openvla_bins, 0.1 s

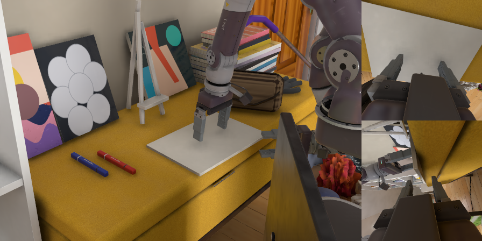R 239 67 1216, -99 3 -10, -2 89 46, 51. L 84 25 1211, -9 85 51, 69 -31 65, 94. Camera 612, 2 -89 -46

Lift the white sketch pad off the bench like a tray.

128 128 128 128 128 128 138 128 129 129 128 128 128 255
